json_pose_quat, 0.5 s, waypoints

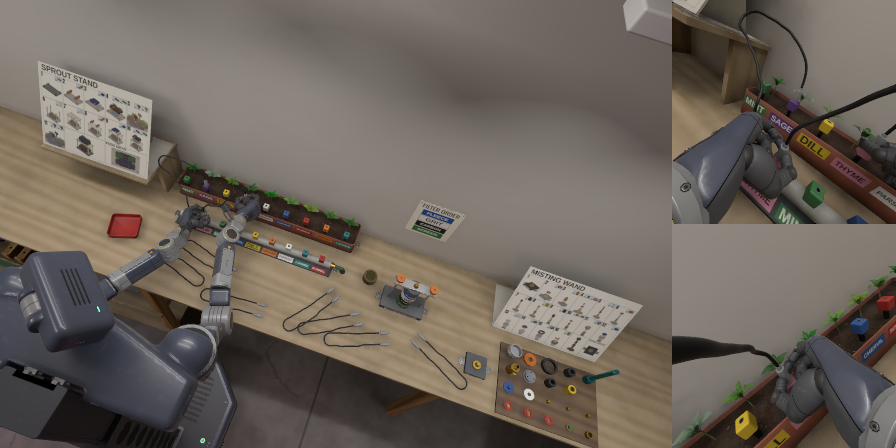R 753 -36 116, 73 56 -40, 64 -76 9, 1, tips 21 35 104, 19 57 107, 7 46 62, -10 43 56, -22 42 51. L 646 78 63, 70 -53 -47, -64 -76 -9, 1, tips 21 -35 104, 19 -56 107, 7 -45 62, -10 -43 56, -22 -42 51. Base. Camera -73 -466 1471, 53 3 -85, 30 -94 15
{"right": {"position": [0.753, -0.036, 0.116], "rotation": [0.150, -0.777, -0.309, -0.527], "gripper": 0.001, "thumb": [0.021, 0.035, 0.104], "index": [0.019, 0.057, 0.107], "middle": [0.007, 0.046, 0.062], "ring": [-0.010, 0.043, 0.056], "little": [-0.022, 0.042, 0.051]}, "left": {"position": [0.646, 0.078, 0.063], "rotation": [0.139, 0.799, -0.315, 0.493], "gripper": 0.001, "thumb": [0.021, -0.035, 0.104], "index": [0.019, -0.056, 0.107], "middle": [0.007, -0.045, 0.062], "ring": [-0.010, -0.043, 0.056], "little": [-0.022, -0.042, 0.051]}, "base": [0.000, 0.000, 0.000]}

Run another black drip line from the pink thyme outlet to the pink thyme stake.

{"right": {"position": [0.751, -0.037, 0.096], "rotation": [0.149, -0.772, -0.304, -0.538], "gripper": 0.000, "thumb": [0.021, 0.056, 0.092], "index": [0.024, 0.035, 0.092], "little": [-0.021, 0.041, 0.052]}, "left": {"position": [0.644, 0.078, 0.047], "rotation": [0.141, 0.813, -0.316, 0.469], "gripper": 0.000, "thumb": [0.021, -0.055, 0.093], "index": [0.024, -0.035, 0.092], "little": [-0.021, -0.042, 0.051]}}
